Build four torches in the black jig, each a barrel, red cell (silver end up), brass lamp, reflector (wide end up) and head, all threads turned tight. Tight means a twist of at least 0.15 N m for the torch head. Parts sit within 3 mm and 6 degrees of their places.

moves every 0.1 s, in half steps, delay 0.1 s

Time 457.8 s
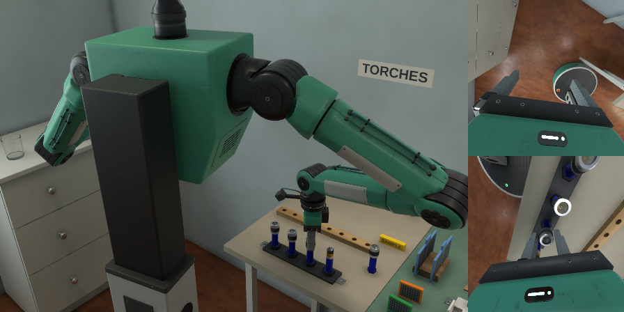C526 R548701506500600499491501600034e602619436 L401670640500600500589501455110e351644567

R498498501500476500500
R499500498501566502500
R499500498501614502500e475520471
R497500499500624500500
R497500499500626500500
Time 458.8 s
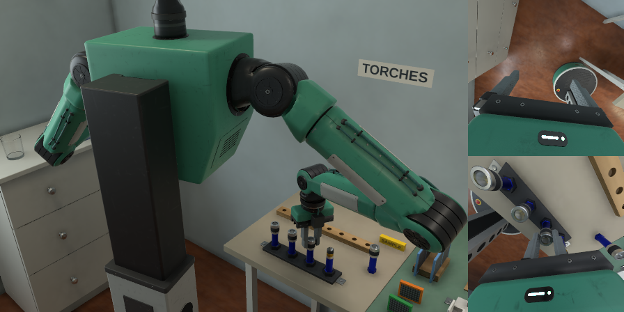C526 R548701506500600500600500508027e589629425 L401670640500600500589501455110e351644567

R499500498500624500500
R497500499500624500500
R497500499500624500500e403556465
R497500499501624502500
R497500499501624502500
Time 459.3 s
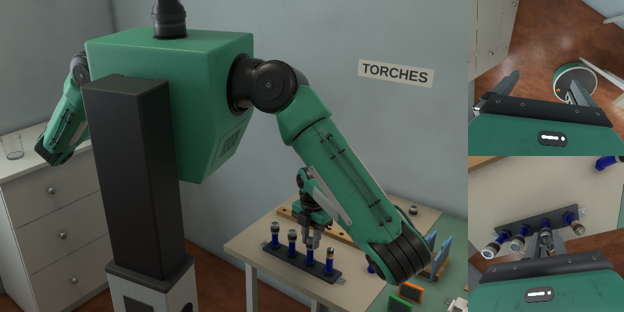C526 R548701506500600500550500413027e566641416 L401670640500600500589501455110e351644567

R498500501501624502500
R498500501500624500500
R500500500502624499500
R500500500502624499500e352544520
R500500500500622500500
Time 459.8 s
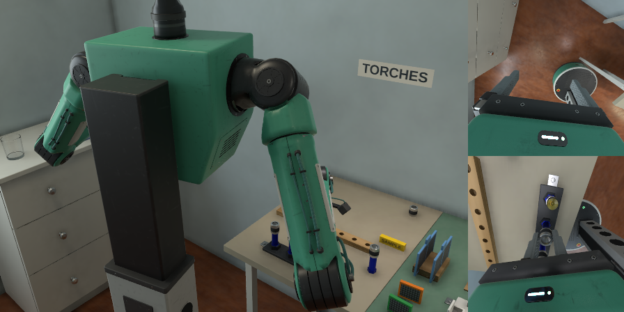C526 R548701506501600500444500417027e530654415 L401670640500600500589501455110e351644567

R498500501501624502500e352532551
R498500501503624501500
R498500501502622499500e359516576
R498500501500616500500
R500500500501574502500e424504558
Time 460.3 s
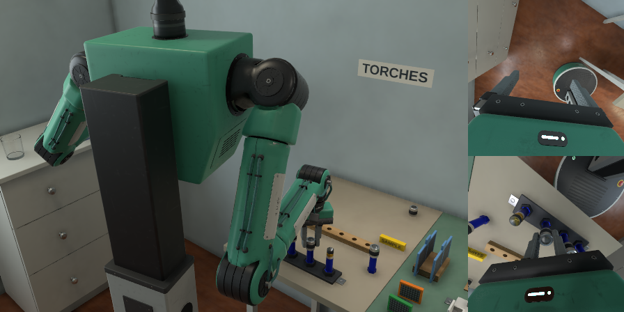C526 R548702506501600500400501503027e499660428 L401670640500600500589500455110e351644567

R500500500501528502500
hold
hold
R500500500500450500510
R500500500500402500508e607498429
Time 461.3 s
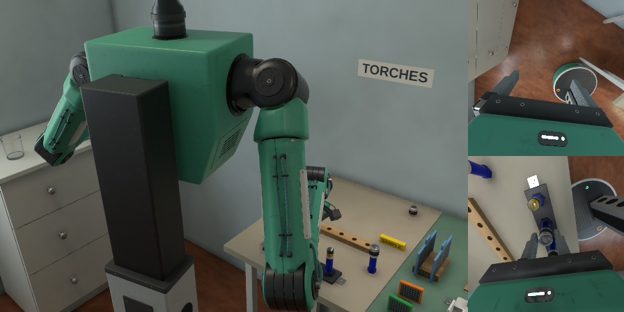C526 R547702507501600500443501418035e529655416 L401670640500600500589501455110e351644567

R499500498500378500500
R501498497500378500500
R502498499501380502500
R500498500501380502500
R499500498501378502500
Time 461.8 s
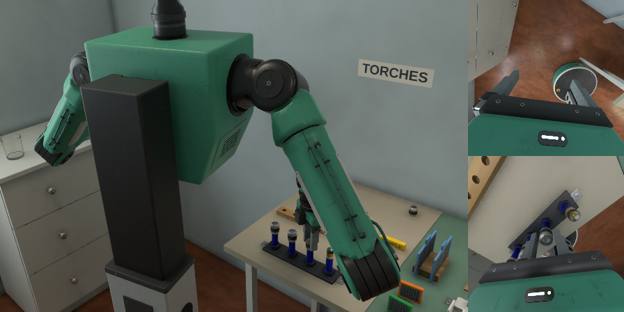C526 R548702507500600500537500407035e559645414 L401670640500600500589501455110e351644567

R499498498500378500500
R501498497500378500500
R499498498500378500500
R499500498501378502500
R499498498501378502500
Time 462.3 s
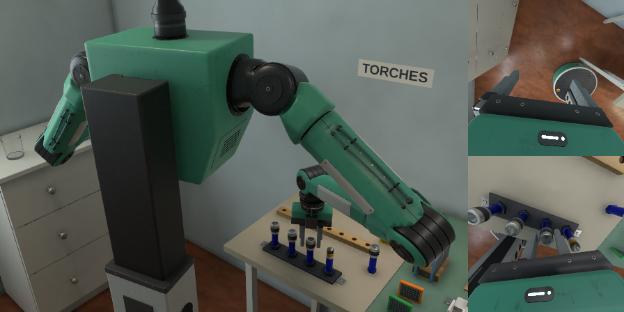C526 R548702506500600500600500502035e588629424 L401670640500600500589501455110e351644567

R501498497500378500500
R499498498500378500500
R499500498500394500486
R499500498500472500500
R500498500500554500500
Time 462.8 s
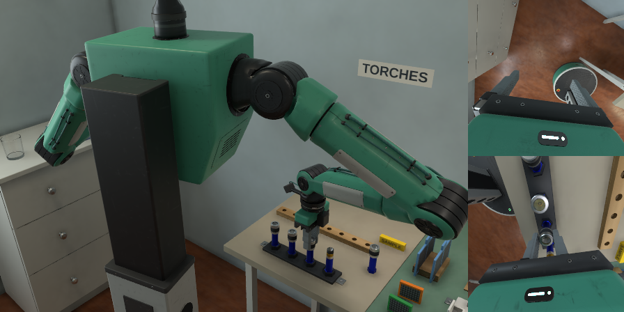C526 R548702506500600500565500576027e597623431 L401670640500600500589501455110e351644567

R499500498500598500500
R499500498500606500500
R499500498500608500500
R499500498500608500500
R499500498500606500500
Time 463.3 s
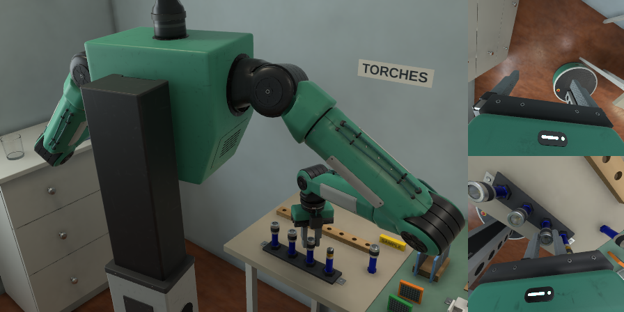C526 R548702506500600500600500503027e590628426 L401670640500600500589501455110e351644567

R499500498500606500500
R499500498500608500500e425544466
R499500498500606500500
R499500498502606499500
R499500498500606500500
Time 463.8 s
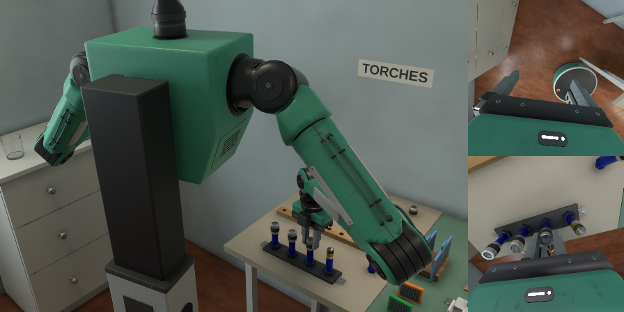C526 R548702506500600500560500420026e573638417 L401670640500600500589501455110e351644567

R500500500501606502500
R499500498501600502500
R497500499500564500500
R497500499500524500500
hold
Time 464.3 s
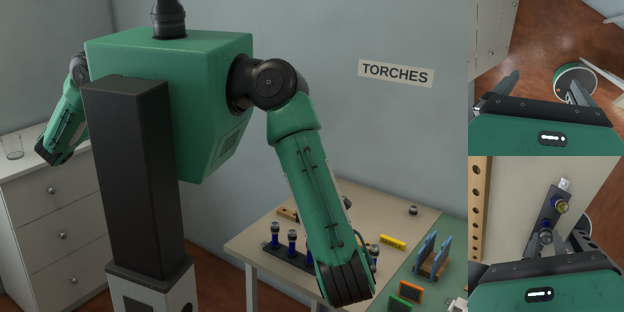C526 R548702506501600500487500401026e547649414 L401670640500600500589500455110e351644567

hold
R499498498501518502500
R499498498501536502500
R497498499500542500500
R497498499500542500500e455516506
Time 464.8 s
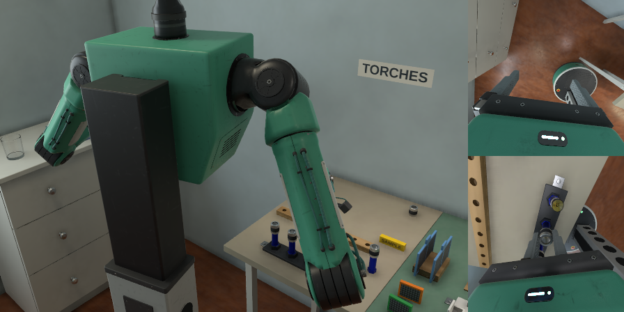C526 R548702506500600500468500405026e540652414 L401670640500600500589501455110e351644567

R499500498500544500500
R499500498501544502500
R499500498501544502500
R499500498501544502500
R499500498500546500500e450512515
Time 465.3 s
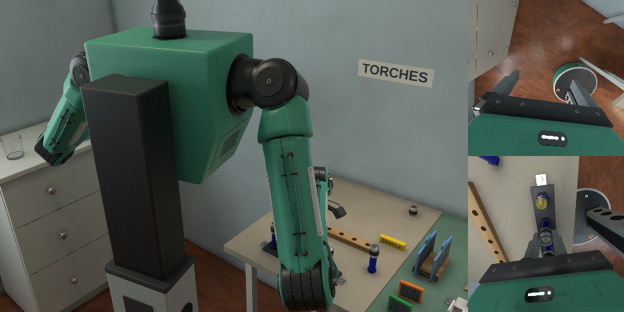C526 R548702506500600500434500425027e527655416 L401670640500600500589501455110e351644567

R501500497500492500500
hold
hold
hold
hold
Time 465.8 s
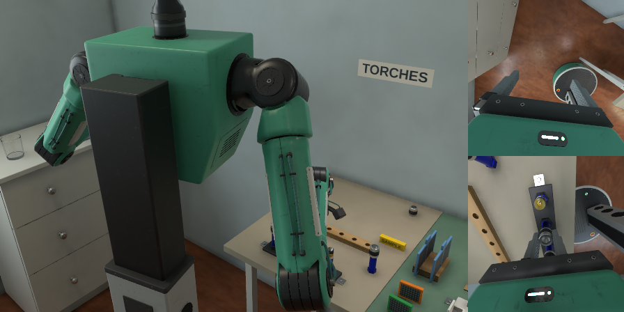C526 R548702506500600500437500423027e529655416 L401670640500600500589501455110e351644567

R499498498500528500500
R499498498500550500500
R499500498500538500500
R499500498500516500500
hold
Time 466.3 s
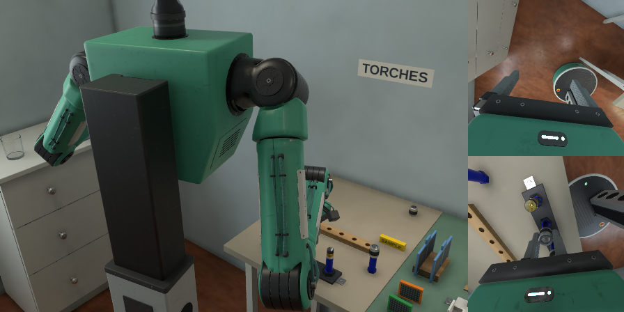C526 R547702507500600500420500439027e520657418 L401670640500600500589500455110e351644567

hold
R501500497500502500514
hold
hold
R501498497
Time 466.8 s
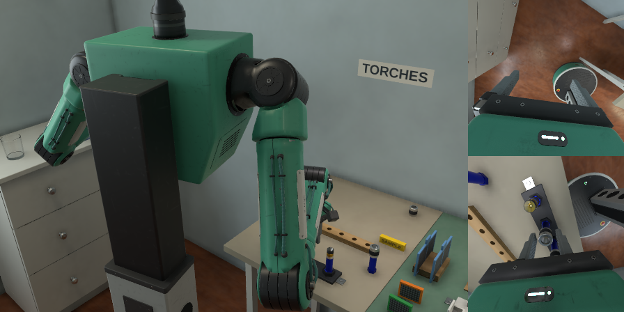C526 R547702507500600500420500440041e520657419 L401670640500600500589500455110e351644567

R501488497
R501472497
R508462503500496500500
R520460511500488500500
R543472525500480500500
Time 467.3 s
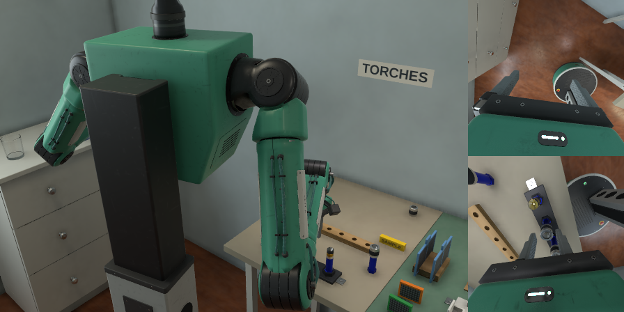C526 R549695508501600500422500437041e523658421 L401670640500600500589500455110e351644567

R569488541500474500500e584518545
R586502551500472500500e598516552
R592510555500470500500e597510555
R592512555500470500500e590504555
R592512555502470499500e586498555
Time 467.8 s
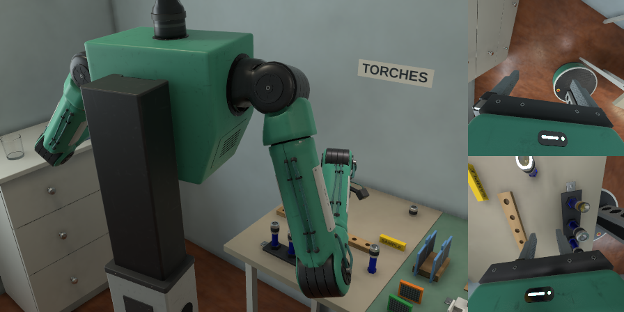C526 R568695519500600499438500421041e541661431 L401670640500600500589501455110e351644567

R590512555502470499500e580494556
R590512555502470499500e576490557
R591512557502470499500e574486558
R591514557500470500500e570482559
R590514555500470500500
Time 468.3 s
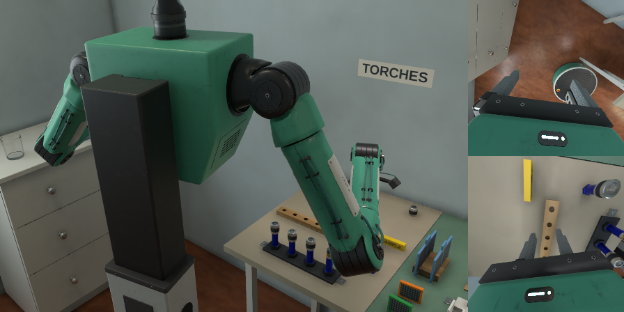C526 R594699536500600500464500407041e566658449 L401670640500600500589501455110e351644567

R590512555502470499500
R590512555502470499500
R589512556502470499500
R591510557502470499500
R590510555502470499500
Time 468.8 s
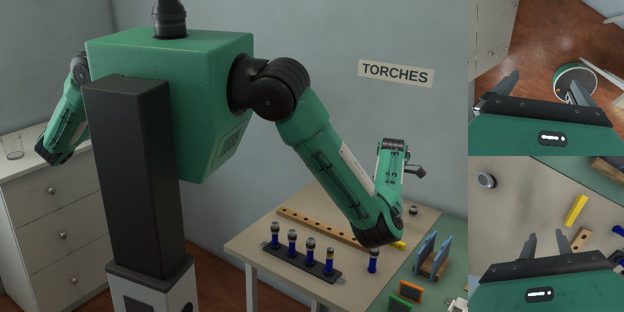C526 R618703551500600500491500400041e580652467 L401670640500600500589501455110e351644566

R591512557501470497500
R589514556501470497500
R584514556502470499500
R578514552502470499500
R563514541500472500500
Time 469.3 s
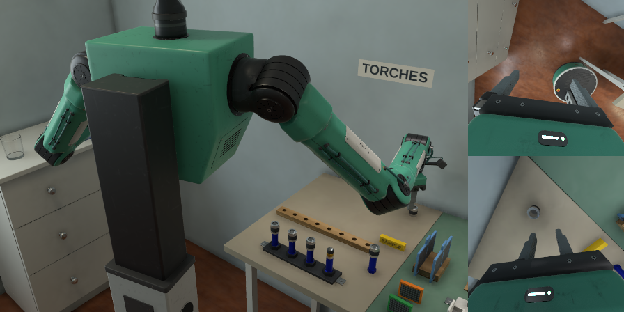C526 R642707566500600500519500402041e589642489 L401670640500600500589501455110e351644566

R540516524499476498500
R518514512501484497500
R506510504
R500504500
hold
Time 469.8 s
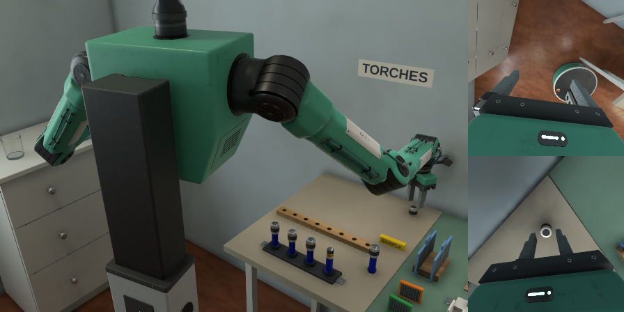C526 R648710570500600500530500405041e591638497 L401670640500600500589501455110e351644566

R499500498500500500500
R499498498
hold
hold
R498518496
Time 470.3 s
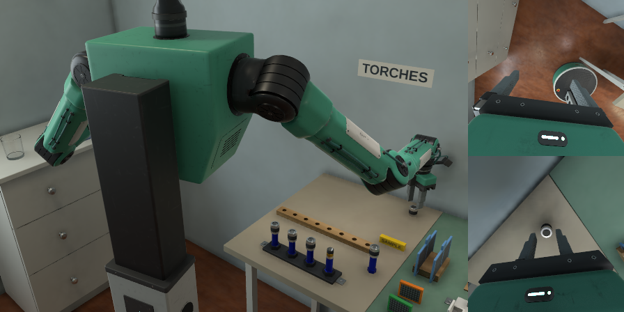C526 R647711570500600500530500405041e591638498 L401670640500600500589501455110e351644566

R498536496
R497540499
R498530501500500500480
R497516499
hold
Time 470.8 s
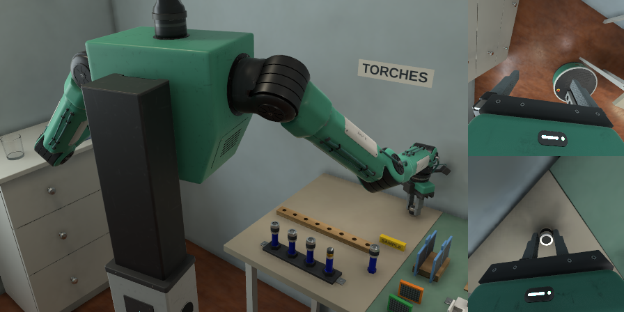C526 R647718570500600500530500405026e589638501 L401670640500600500589501455110e351644566

R498502496
R498500494500496500500
R491492489500474500500
R481480480500446500500
R459470463500418500500
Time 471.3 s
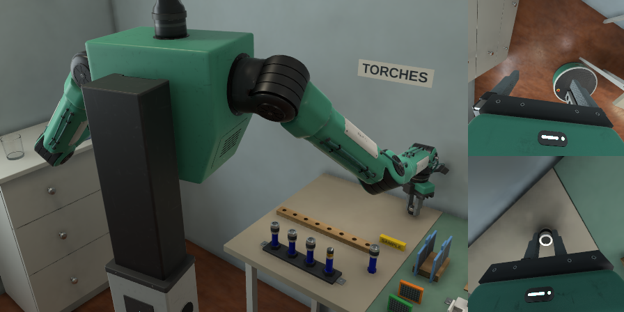C526 R646718569500600500542500409026e589639500 L401670640500600500589501455110e351644566

R435468443500400500500e517514389
R421470431500390500500
R418472428501390502500
R417474431499390503500
R416474429498388501500
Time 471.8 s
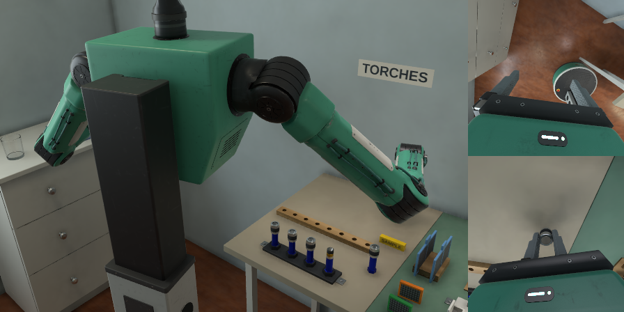C526 R626710552501600500599499489026e594640466 L401670640500600500589501455110e351644566

R419474430500390500500
R418474428501390502500
R418476428499390503500
R418476428498390501500
R419474430500390500500
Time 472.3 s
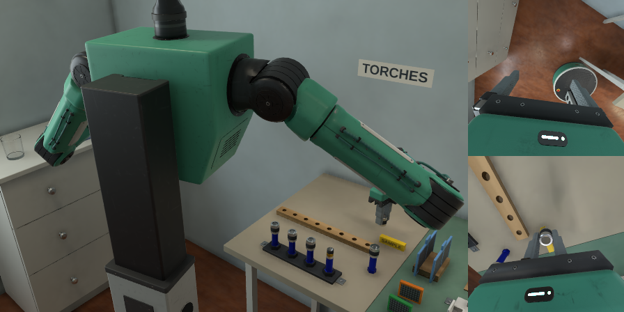C526 R605703534500600500563500577026e601625444 L401670640500600500589501455110e351644567

R417474431500388500500
R416474429500388500500
R418474428498390501500
R419474430499390503500
R419476430501390502500
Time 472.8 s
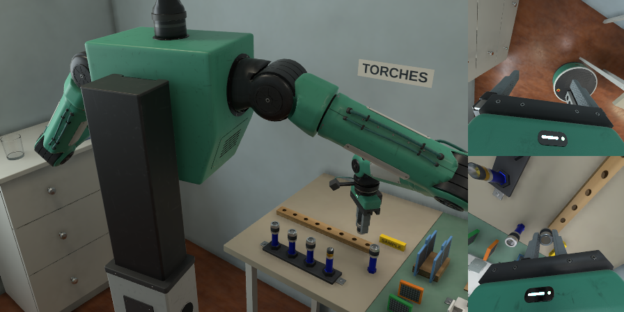C526 R584697516500600499469501595026e607606434 L401670640500600500589501455110e351644567

R418476428500390500500
R419478430500390500500
R423482435500390500500
R432486442500394500500
R452494457500408500500
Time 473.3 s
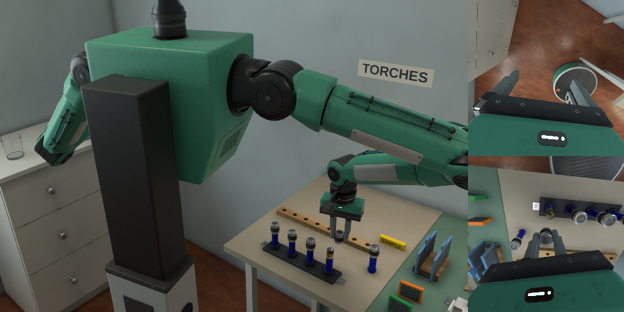C526 R564692499501600500403501526026e609595430 L401670640500600500589501455110e351644567

R470504474500428500500
R486508488498458501500
R494508496
hold
hold
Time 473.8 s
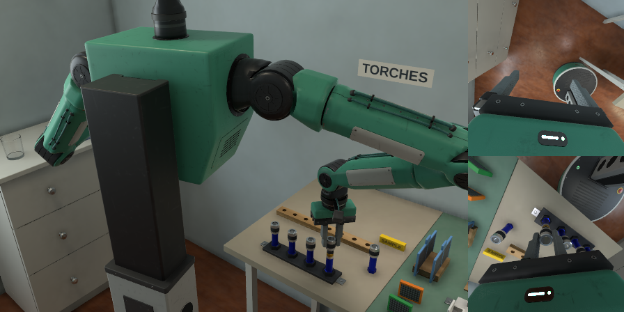C526 R560694496500600499400500491026e608596430 L401670640500600500589501455110e351644567

hold
R501500497
R501502497503500501500
R500504500
R499504498
R499506498
